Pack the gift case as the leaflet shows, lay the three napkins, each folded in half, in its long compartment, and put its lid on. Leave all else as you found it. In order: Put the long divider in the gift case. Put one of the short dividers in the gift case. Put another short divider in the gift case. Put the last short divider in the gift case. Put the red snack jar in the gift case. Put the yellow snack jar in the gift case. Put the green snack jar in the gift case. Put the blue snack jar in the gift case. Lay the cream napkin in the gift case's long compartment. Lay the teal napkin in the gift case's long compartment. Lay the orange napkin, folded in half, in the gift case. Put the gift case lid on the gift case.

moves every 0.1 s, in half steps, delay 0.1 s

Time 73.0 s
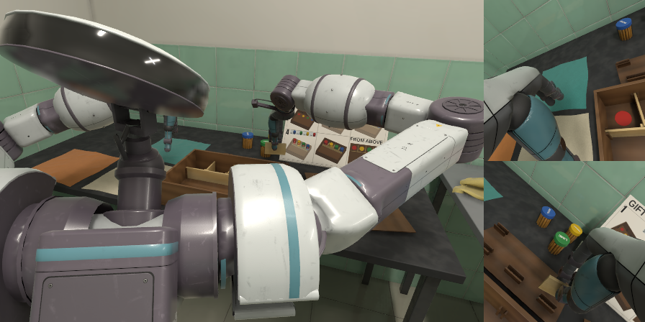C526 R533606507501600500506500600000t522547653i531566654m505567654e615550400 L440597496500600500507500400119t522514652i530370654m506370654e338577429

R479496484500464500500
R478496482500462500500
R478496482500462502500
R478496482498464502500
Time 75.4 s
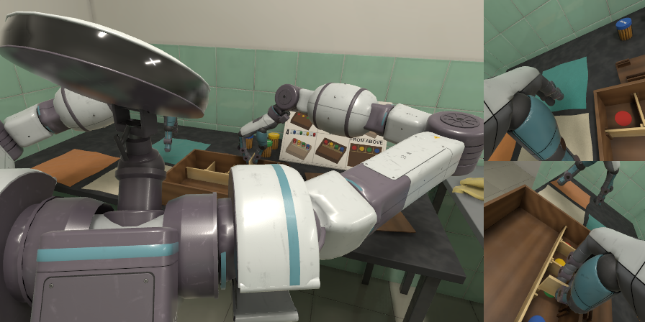C526 R511611486500600500405500532000t522547653i531566654m507567654e616558401 L440597496500600500507500400119t522514652i530370654m506370654e338577429

hold
hold
R502502502
R503504504500500502500
R503508504501500504500
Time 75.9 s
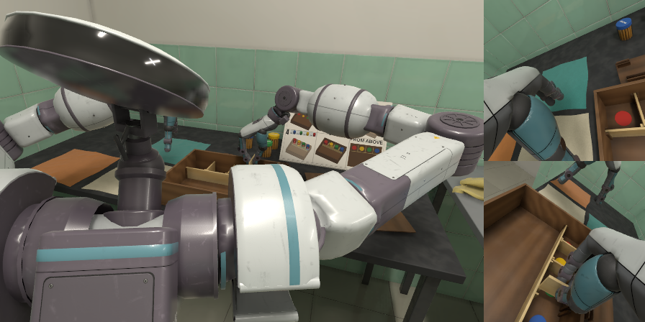C526 R512612486500600500405500532000t522547653i531566654m507567654e616559401 L440597496500600500507500400119t522514652i530370654m506370654e338577429

R503508504503500506500
R503510504503502506500
R503508504
R502508502
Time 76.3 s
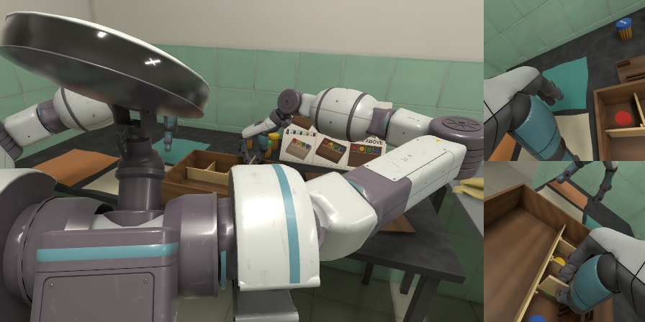C526 R512614487496600501406496533000t522547653i531566654m507567654e617560399 L440597496500600500507500400119t522514652i530370654m506370654e338577429

R500504502
hold
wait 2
R500502500
R500506500
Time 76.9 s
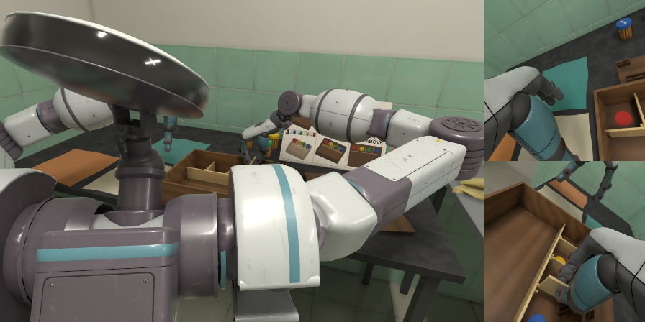C526 R512615487496600502406496533000t522547653i531566654m507567654e617561399 L440597496500600500507500400119t522514652i530370654m506370654e338577429

R500508500
R500510500
R500510500
R500510500
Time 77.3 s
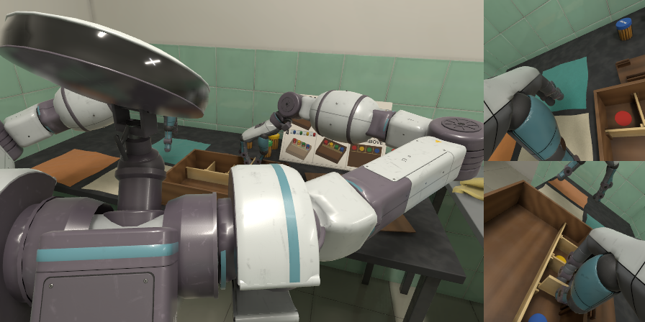C526 R512616487496600502406496533000t522547653i531566654m507567654e617561399 L440597496500600500507500400119t522514652i530370654m506370654e338577429

R500508500
R500508500
hold
hold
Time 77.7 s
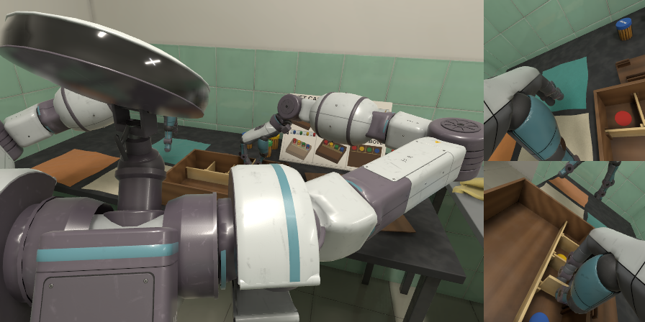C526 R512618487496600502406496533000t522547653i531566654m507567654e617561399 L440597496500600500507500400119t522514652i530370654m506370654e338577429

hold
R498504500
R498510500
R500516500
R500522500
